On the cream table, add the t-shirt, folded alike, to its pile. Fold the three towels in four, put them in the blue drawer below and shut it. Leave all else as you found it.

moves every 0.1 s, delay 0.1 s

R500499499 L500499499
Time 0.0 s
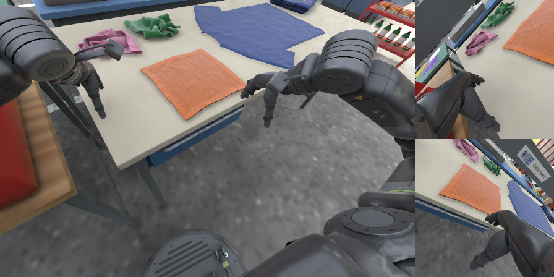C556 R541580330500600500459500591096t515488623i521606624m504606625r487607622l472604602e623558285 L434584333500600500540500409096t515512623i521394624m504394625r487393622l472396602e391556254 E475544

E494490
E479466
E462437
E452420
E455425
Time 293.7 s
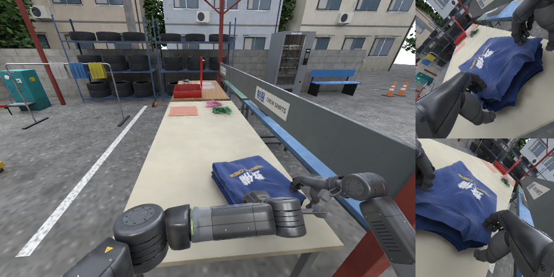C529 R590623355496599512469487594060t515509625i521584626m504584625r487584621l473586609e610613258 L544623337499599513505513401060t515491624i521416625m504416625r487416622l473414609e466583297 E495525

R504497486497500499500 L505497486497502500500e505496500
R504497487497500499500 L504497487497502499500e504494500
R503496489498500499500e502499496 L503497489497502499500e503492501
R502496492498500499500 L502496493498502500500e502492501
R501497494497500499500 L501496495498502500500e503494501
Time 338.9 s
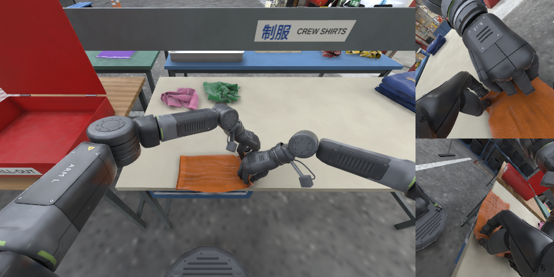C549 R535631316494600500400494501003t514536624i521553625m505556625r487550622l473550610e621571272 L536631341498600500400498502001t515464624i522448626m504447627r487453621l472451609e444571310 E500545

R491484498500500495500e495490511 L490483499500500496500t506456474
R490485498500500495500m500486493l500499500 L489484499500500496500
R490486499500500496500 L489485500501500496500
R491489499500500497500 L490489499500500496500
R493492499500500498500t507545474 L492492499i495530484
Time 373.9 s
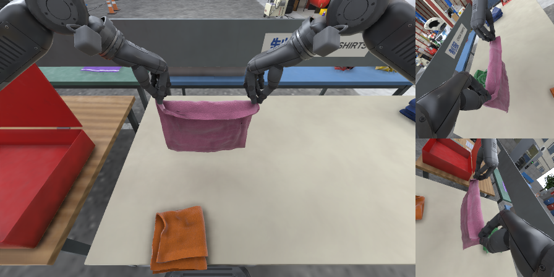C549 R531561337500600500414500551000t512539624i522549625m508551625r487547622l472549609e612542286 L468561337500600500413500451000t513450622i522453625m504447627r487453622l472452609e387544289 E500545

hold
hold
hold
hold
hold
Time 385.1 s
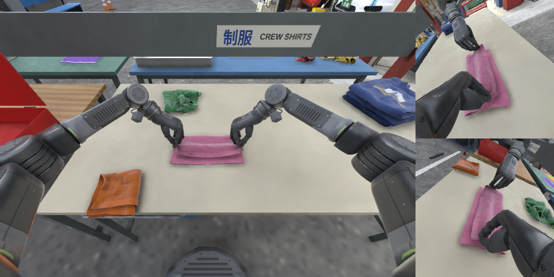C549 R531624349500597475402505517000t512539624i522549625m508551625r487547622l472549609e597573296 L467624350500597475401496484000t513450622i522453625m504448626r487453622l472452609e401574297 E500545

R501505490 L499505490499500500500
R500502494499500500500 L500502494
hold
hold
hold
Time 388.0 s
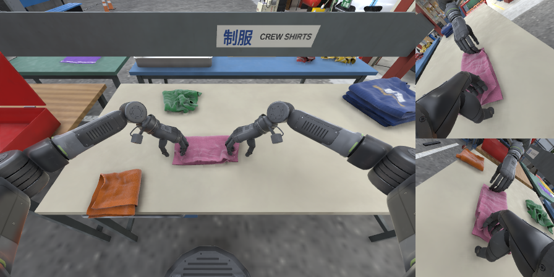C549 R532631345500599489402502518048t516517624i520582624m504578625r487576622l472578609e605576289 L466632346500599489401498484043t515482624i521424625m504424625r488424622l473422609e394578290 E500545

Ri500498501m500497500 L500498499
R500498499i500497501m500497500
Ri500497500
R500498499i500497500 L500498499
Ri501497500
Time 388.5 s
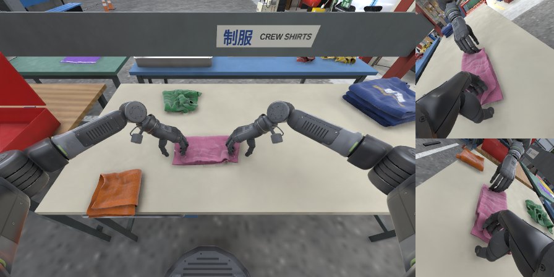C549 R532631345500599489402502518044t515517624i520579625m504575625r487576622l472578609e605576289 L466631346500599489401498484043t515482624i521424625m504424625r488424622l473422609e394578290 E500545

hold
Ri500497501
Rm501501500
hold
R502499499501500500500 L499499499501500500500
R504499499m500501500 L497499499
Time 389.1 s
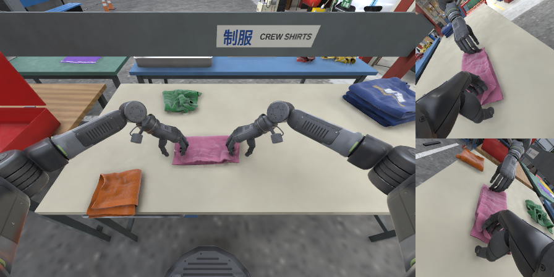C549 R532631345500599489402502518043t515517624i521576626m504575625r487576622l472578609e605576289 L466631346500599490401498484043t515482624i521424625m504424625r488424622l473422609e393578290 E500545

R505498499501500500500m500502500 L495499499501500500500
R504498499501500500500i500499499 L495498499501500500500
R504499499502500500500 L496498499502500500500
R504499498 L496499499
R505499498501500500500 L495499499501500500500
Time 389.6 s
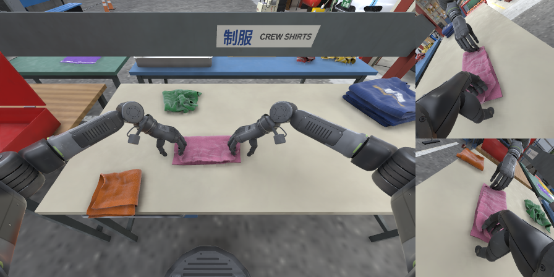C549 R534631345500600492402501518043t515517624i521575625m504576625r487576622l472578609e607576288 L464631346500600492401499483043t515482624i521424625m504424625r488424622l473422609e392578288 E500545

R505499499501500500500 L495499499501500500500
hold
Rm499501501
hold
hold
Rm500499500
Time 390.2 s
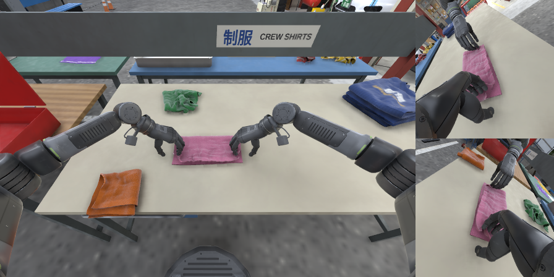C549 R536631345500600493402501518044t515517624i521575625m503577626r487576622l472578609e608576287 L463631346500600493401499483043t515482624i521424625m504424625r488424622l473422609e391578288 E500545

Ri500501500
R503498499501500500500 L497498498501500500500
R506498498 L494498498
R509498497502500500500m501499499 L491498497502500500500
R511497496502500500500 L490497496502500500500
R510496496503500500500 L490496496502500500500
R508495496i500500501 L492495497502500500500
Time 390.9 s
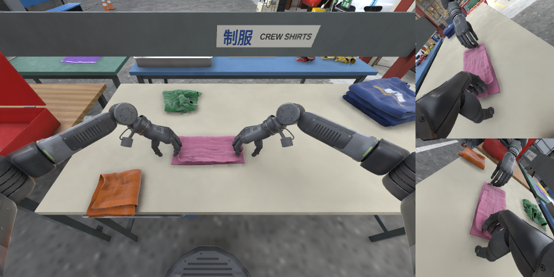C549 R539630344500600495402501518044t515517624i521576625m504576625r487576622l472578609e611575284 L459630345500600496401499483043t515482624i521424625m504424625r488424622l473422609e387577285 E500545

R506493497502500500500 L494494497502500500500
R506491497 L495491497502500500500
R505488497502500500500 L495488497502500500500
R503486497 L496486497e494491497
R502487498501500500500m500499500 L498488497501500500500
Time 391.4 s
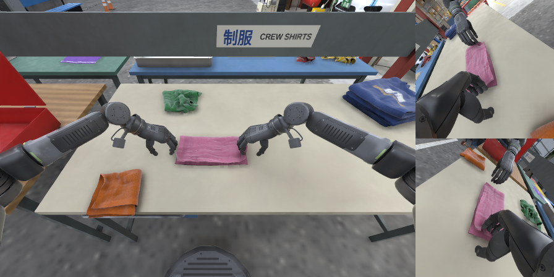C549 R542626343500600499402500518043t515517624i521576626m504576625r487576622l472578609e614573281 L456626344500600499401500483043t515482624i521424625m504424625r488424622l473422609e384575282 E500545

R501490498501500500500 L499490498
Ri500500499 L500494498
L500497499
R500499499
Ri499501500
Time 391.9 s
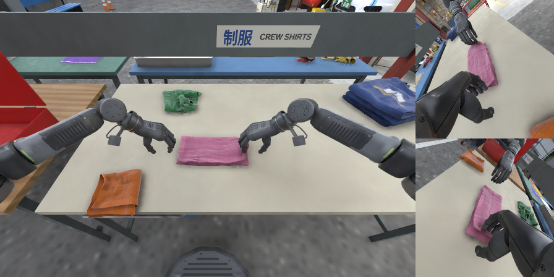C549 R543623343500600500402500518043t515517624i521576625m504576625r487576622l472578609e615572281 L455623343500600500401500483043t515482624i521424625m504424625r488424622l473422609e383573282 E500545

hold
Ri500491501
Ri501491501
Ri501491501
Ri500491500
Ri500491500
Ri500491499
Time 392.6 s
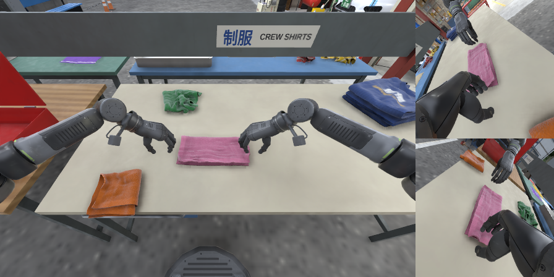C549 R543623343500600500402500518038t516517624i522565626m504575625r487576622l472578609e615572281 L455623343500600500401500483043t515482624i521424625m504424625r488424622l473422609e383573282 E500545

Ri500492499
hold
hold
hold
hold
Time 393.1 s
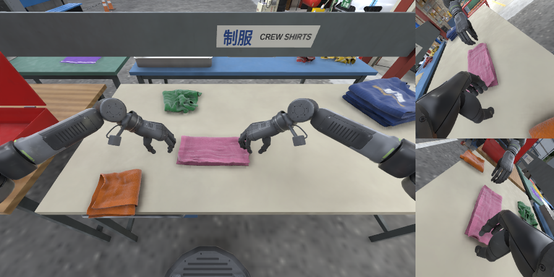C549 R543623343500600500402500518032t515518624i521554625m504575625r487576622l472578609e615572281 L455623343500600500401500483043t515482624i521424625m504424625r488424622l473422609e383573282 E500545

R500499497 L500499497 B501500500
R500499495 L500499496 B503500500
R500499494 L500499494 B505500500
R500499493e504496497 L501499493 B507500500
R501499492 L501499491 B509500500
R501499490 L500499490 B510501500
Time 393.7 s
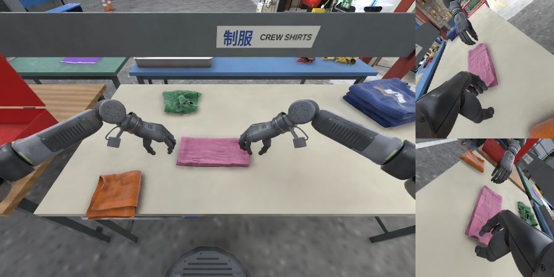C549 R543623341500600500402500518032t515518624i521554625m504575625r487576622l472578609e616572280 L456623342500600500401500483043t515482624i521424625m504424625r488424622l473422609e382573281 E500545

R501499488 L500499488 B511501500
R500499486 L500499486 B512501500
R500498486 L500499485 B513500500
R501499485 L501499485 B514500500
R501499484 L501499485 B515500500
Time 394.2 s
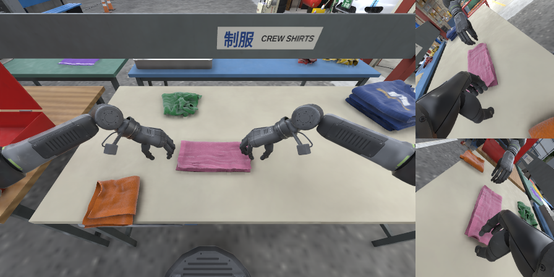C549 R543623334500600500402500518032t515518624i521554625m504575625r487576622l472578609e620571276 L456623335500600500401500483043t515482624i521424625m504424625r488424622l473422609e379573278 E500545

R501500483 L501499484 B515501500
R500499483 L500499483 B516501500
R501499482 L500499482 B517501500
R501499483 L501499482 B517501500
R501499482 L502499482 B517501500
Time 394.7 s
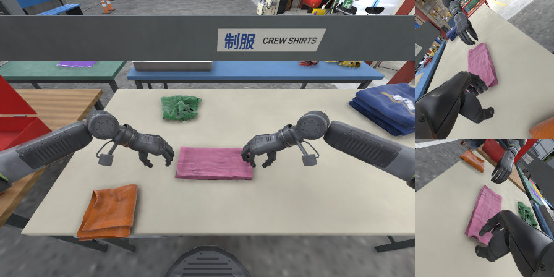C549 R544623326500600500402500518032t515518624i521554625m504575625r487576622l472578609e624570271 L456623327500600500401500483043t515482624i521424625m504424625r488424622l473422609e375572273 E500545

R501499482 L501499482 B517500500
R501499483 L500499483 B516500500
R501499483 L501499483 B515501500
R501499484 L501499484 B515501500
R500499484 L500499485 B514500500
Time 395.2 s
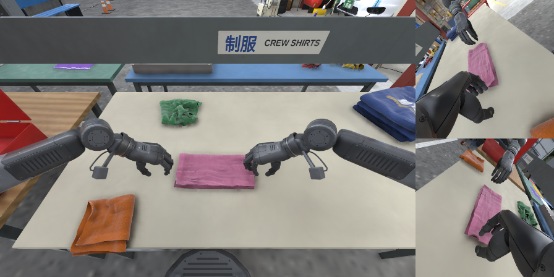C549 R544623317500600500402500518032t515518624i521554625m504575625r487576622l472578609e626569266 L456623318500600500401500483043t515482624i521424625m504424625r488424622l473422609e372571268 E500545

R500499486 L500499486 B514500500
R501499487 L501499487 B512501500
R501499489 L500500489e495493494 B511501500
R500499489 L500499489e496495495 B510500500
R500499491 L500499491 B509500500
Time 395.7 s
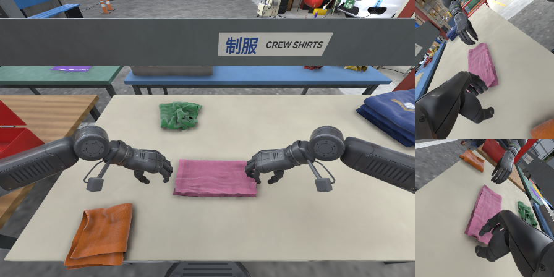C549 R544623311500600500402500518032t515518624i521554625m504575625r487576622l472578609e629568262 L456623312500600500401500483043t515482624i521424625m504424625r488424622l473422609e370569265 E500545

R501500492 L501499492 B507500500
R500499494 L501499494 B505500500
R500499496 L500499496 B503500500
R500499497 L500499497
hold
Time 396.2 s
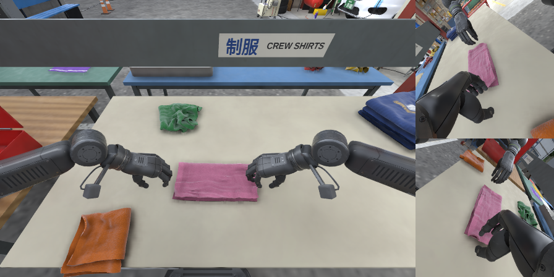C549 R544623308500600500402500518032t515518624i521554625m504575625r487576622l472578609e629567259 L457623309500600500401500484043t515482624i521424625m504424625r488424622l473422609e370569263 E500545

hold
hold
hold
R500498500500499500500i500522500m500501500 L508496503
R501496499 L518492507500501500500
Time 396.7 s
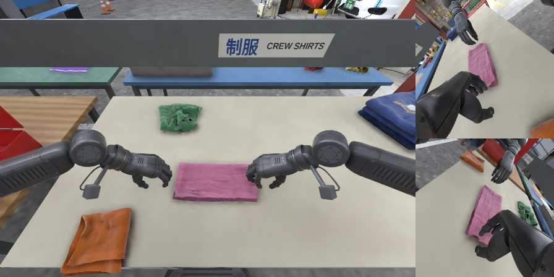C549 R544623308500600500402500518032t515518624i521554625m504575625r487576622l472578609e629567259 L457623309500600500401500483043t515482624i521424625m504424625r488424622l473422609e370569263 E500545

R501494499500497501500 L530488512500502500500
R502493499500496501500 L538487514500503500500
R502494499500496501500 L543488516500503500500
R501496499500497501500 L543491516501503500500
R499497499500497501500 L543495516501503500500
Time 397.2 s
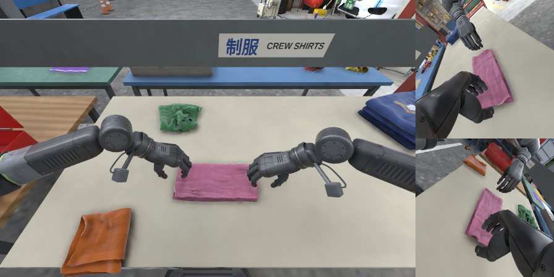C549 R545620307498600500401498512043t515518624i521576625m504576625r487576622l472578609e630566259 L477617316500600500401500488043t515482624i521424625m504424625r488424622l473422609e383574282 E500545

R498499498500497501500 L543498517501503501500e537504536
R498500498500497501500 L544500518500503501500e540502534
R497501498500498501500 L544500518500503501500
R496501498500498501500 L544500517500503501500
R495502497500497501500 L543502515501503501500
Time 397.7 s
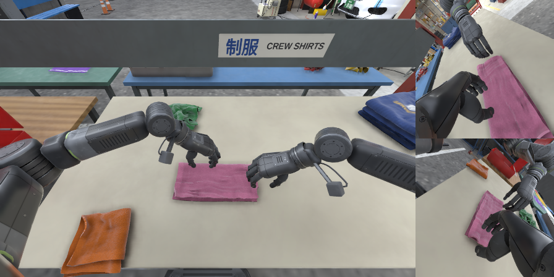C549 R543621306497600500400497507043t515518624i521576625m504576625r487576622l472578609e629567260 L499617325497600499400497494043t515482624i521424625m504424625r488424622l473422609e404576299 E500545

R494502498500497501500 L543501512501503501500
R494503498500498502500 L543502509501503501500
R493504498500498502500 L543505506
R493505498 L543509503500502499500e541502510
R492507498501498501500 L543513502500502499500
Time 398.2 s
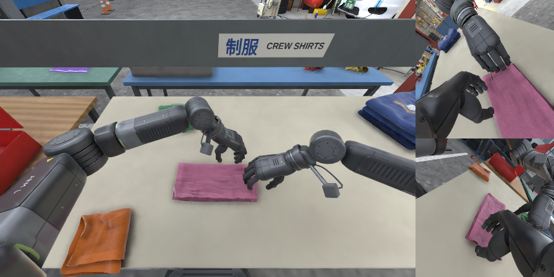C549 R540623306494600500400494503043t515518624i521576625m504576625r487576622l472578609e628569261 L522620330496600499400496498043t515482624i521424625m504424625r488424622l473422609e427577307 E500545

R491508498501498501500 L540515502501502499500
R492508498500498501500 L533515500
R494505499 L524511499
R496502499 L512505499
hold
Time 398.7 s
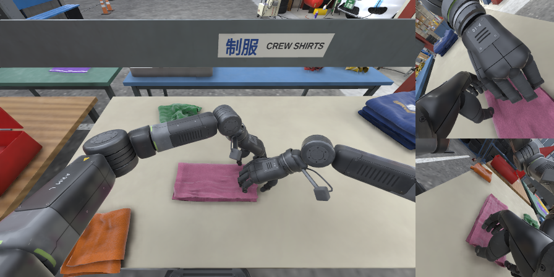C549 R537627306493600500400493501043t515518624i521576625m504576625r487576622l472578609e626572263 L538627330496600500400496500043t515482624i521424625m504424625r488424622l473422609e442580307 E500545

L499499499500501500500
hold
R499499499
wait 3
R498499499 L498498500
hold
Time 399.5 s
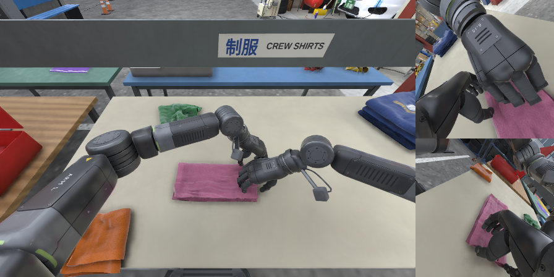C549 R537627305493600500400493501043t515518624i521576625m504576625r487576622l472578609e626572263 L538627330496600500400496501043t515482624i521424625m504424625r488424622l473422609e442580307 E500545

hold
hold
R499501500 L501501499
R498504500 L504504498
R498508500 L506508498
R499511499 L505510498
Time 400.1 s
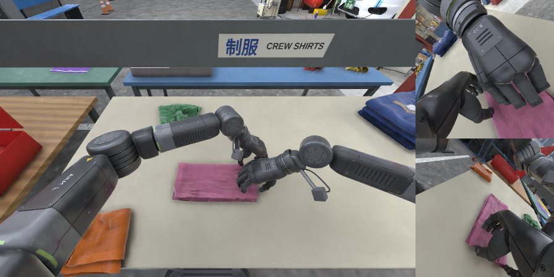C549 R536628306493600500400493501043t515518624i521576625m504576625r487576622l472578609e626573264 L539628330496600500400496501043t515482624i521424625m504424625r488424622l473422609e444581307 E500545

R499512499 L502512498
R499512499 L500513498
R499510499 L499511499
R499508499 L499508499
R499504499
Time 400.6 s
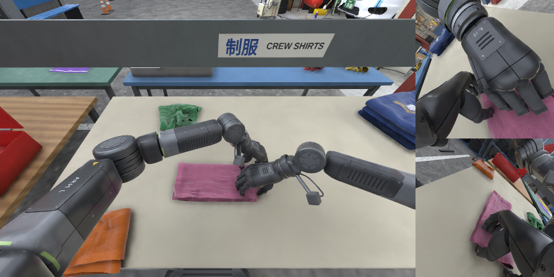C549 R536634306492600500400492501043t515518624i521576625m504576625r487576622l472578609e625575264 L540634330496600500400496501043t515482624i521424625m504424625r488424622l473422609e445583306 E500545

hold
Ri499500500
hold
Rt499501500m500500501 L499502500
R499503500t500505500i500496500m500496500r500495500l500494500 L498502500t501495500i500504500m500504500r500505500l500504500
R498503500 L497502500
R497503500i500496500m500495500r500495500 L496502500i500504500m500504500r500505500l500504500
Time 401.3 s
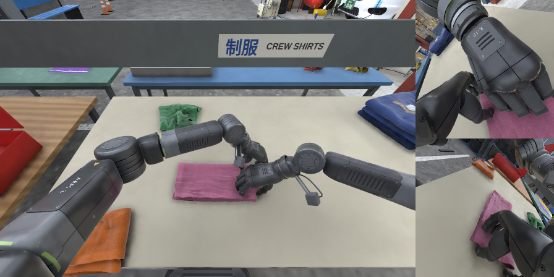C549 R536635306492600500400492501041t515519624i521574625m504574625r487573622l472575609e625575264 L540635330496600500400496501041t514482624i521426625m504426625r488426622l473424609e445584306 E500545

R497503499t500504500i500496500m500496500r500495500l500495500 L496502500t501495500i500504500m500504500r500505500l500504500
R497503499t500504500i500496500m500496500r500495500l500495500 L495503500m500504500r500505500l500504500
R497503500t500504500i500496500m500496500r500495500l500495500 L495503500t500496500i500504500m500504500r500505500l500504500
R496503500t500505500i500496500m500496500r500495500l500495500 L495502500i500504500m500504500r500505500l500505500
R496503499t500505500i500496501m500496501r500495500l500495500 L495502499t500497500m500504500r500505500l500505500
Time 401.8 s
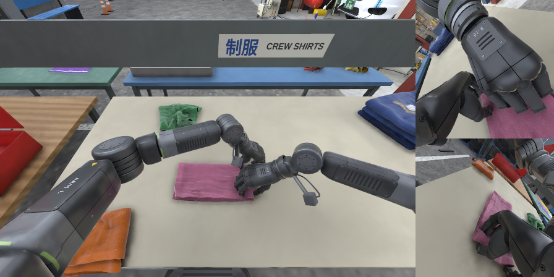C549 R535635306492600500400492501030t515523624i521568625m504568624r488566622l472567609e624576265 L539635330496600500400496501030t515476624i521432625m504432625r488434622l473430609e444584306 E500545

R497503499t500505500m500497501r500494500l500495500 L495503500t500497500i500504500m500504500r500505500l500505500
R497503500t500505500i500496500m500497501r500494500l500495500 L495503500t501497500i500504500m500504500r500505500l500505500
R497503500t500505500i500495500m500496501r500494500l500495500 L495502500m500504500r500505500l500505500
R497503499t500505500i500495500m500496501r500494500l500495500 L495502500t500498501i500504500m500505500r500505500l500505500
R497503499t500505500m500496501r500494499l500495500 L495503500t500498501i500504500m500505500r500506500l500506500
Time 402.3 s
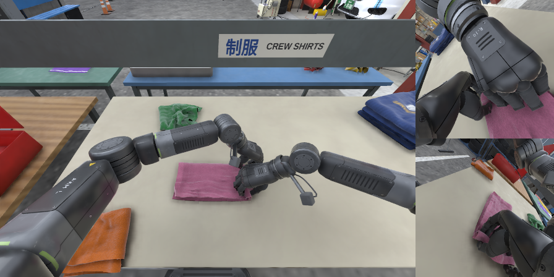C549 R533635306492600500400492501016t515530625i521561625m504561625r487558622l472559609e623577266 L537635330496600500400496501018t515471623i521437625m504438625r488442622l472438609e442584306 E500545

R497504499t500506499i500495500m500496500r500494499l500495500 L494503500i500504500m500505500r500506500l500506500
R497504499t500507499i500495500m500495500r500494499l500495500 L494503500t500498501i500504500m500505500r500506500l500506500
R497504500t500503499m500495500r500495500l500495500 L494503500t500498501i500504500m500505500r500506500l500506500
R497504500i500495500r500495500l500495500 L495503500t500498501i500505500m500506500r500505500l500506500
Ri500495500m500495500 Lt500496501i500506500m500507499l500505500
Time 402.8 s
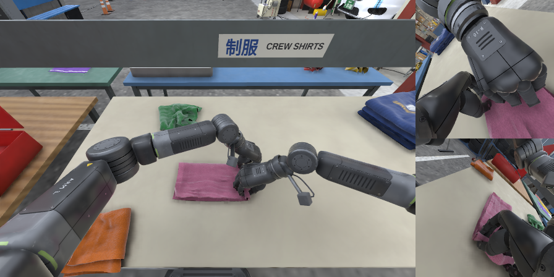C549 R531634306492600500400492501011t515529626i521555625m504555625r487551622l472552609e622577268 L536634330496600500400496501009t515466624i521442626m504443627r488451622l472447610e441584306 E500545

Ri500495500m500495500 Lt500495500i500507499m500508498
Ri500499500m500495500 Lt501498500i500508499m500504498
Rt501517496i500494498m500498499 Lt501495499i499505499m500505498
Rt503535488i499485493m501493496 Lt502478492i498513495m501510495
Rt505549476i498478488m501489493 Lt505462482i498521490m501515493
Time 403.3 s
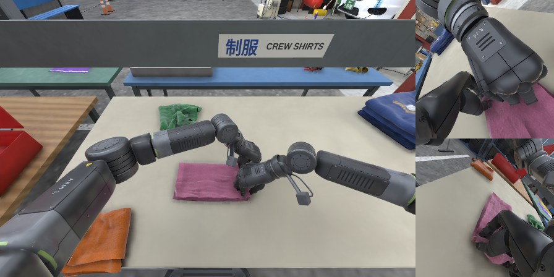C549 R531634306492600500400492501009t515527626i521549625m504553625r487548622l472549609e623577268 L536634330497600500400497501007t514466625i521445627m504444628r488453622l472451610e441584306 E500545

Rt506552472i496477487m501487493 L497504500t507452472i498527485m501518490
Ri494478488 Lt508454473i499526486
R500504499t506549473i496475487
hold
Rt506549473i496475486m497487494
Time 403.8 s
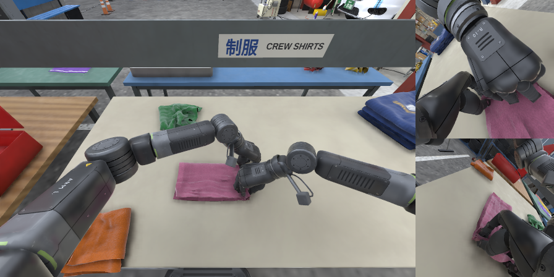C549 R531634306492600500400492501005t516531625i522550626m508552624r487548622l472549609e623577268 L535634330496600500400496501002t514462624i521445626m507444628r488453622l472451610e440584306 E500545

R499500499500500499500 L497500500500500499500
R498496499500500498500 L495496500e494496502
R495491500500500497500i496474486m500486493 L493491500500500498500
R493487500500500497500t506547473m501485492 L492485501500500497500
R491484499500500496500t506547473i496472485e496492511 L491483500500500497500
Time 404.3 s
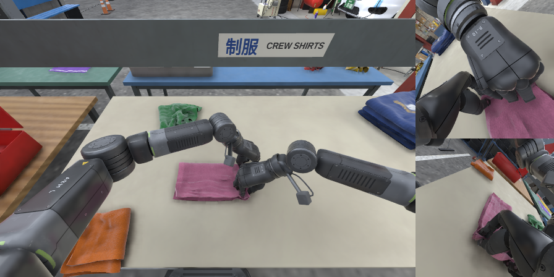C549 R530632306495600500400495501003t516534625i522552626m505553626r487548622l472549609e621576269 L534632330498600500400498501002t514461624i521445626m507444627r488453622l472451610e436582306 E500545

R491484499500500496500 L490483499500500496500
R491484499500500496500 L489485499500500496500
R490486499500500495500 L488486499500500496500
R491488499500500496500 L489489499500500497500
R492492499500500497500 L491492499500500497500
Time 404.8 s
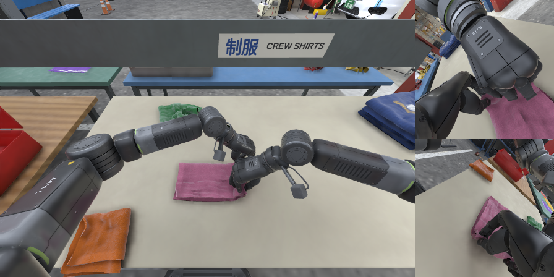C549 R526625306501600500400501501003t516534625i522552626m506553626r487548622l472549609e619574275 L529625330504600500400504501002t514461624i521445626m507444628r488453622l472451610e431582306 E500545

hold
R498498499 L498498499
hold
hold
R496495499500500499500 L496495499500500499500
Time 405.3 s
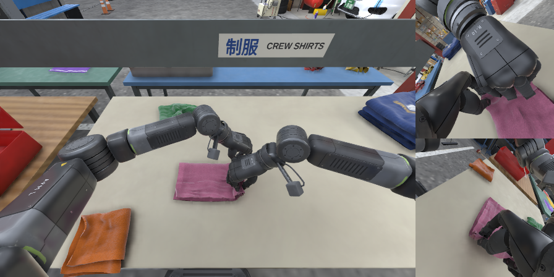C549 R525623306504600500400504501003t516534625i522552626m506553626r487548622l472549609e617573277 L527623330507600500400507501002t514461624i521445626m507444628r488453622l472451610e428582305 E500545

R492490499500500498500 L491490499500500498500
R487486499500500497500 L485486500500500497500
R483484499500500496500 L481484500500500496500
R480484499500500496500 L480484500500500495500
R479486499500500496500 L478486499500500495500
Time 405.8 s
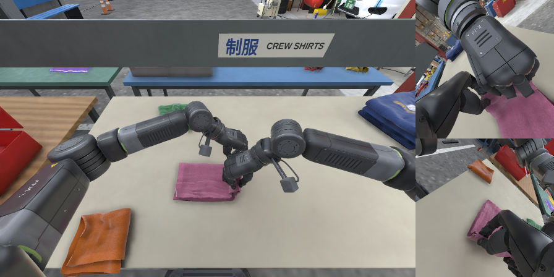C549 R520618306508600500400508500003t516534625i522552626m506553626r487548622l472549609e612572285 L522617330512599500401512501002t514461624i521445626m507444628r488453622l472451610e420581303 E500545

R478489499500500495500 L477490500500500494500
R477492499500500495500 L476492500500500494500
R476494499500501494500 L475494500500500493500t507458474
R475495499500501494500 L474495500500500493500
R474496500501500494500 L474497499500500494500
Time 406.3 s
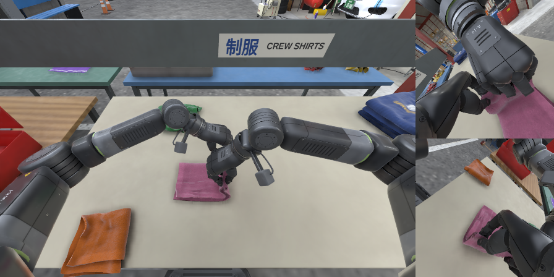C549 R508613306517599499401517501003t516534625i522552626m506553626r487548622l472549609e598570296 L510613330523597500403523501002t514460624i521444626m507443628r488453622l472451610e407584297 E500545

R475498499501500495500e469493519 L474498499500500494500e477503485
R476502499500500495500 L475502500500500494500
R476506499500500495500 L476506500499500494500
R476509499500500494500 L477509500500500494500
R477510499500500494500 L477511500500500494500
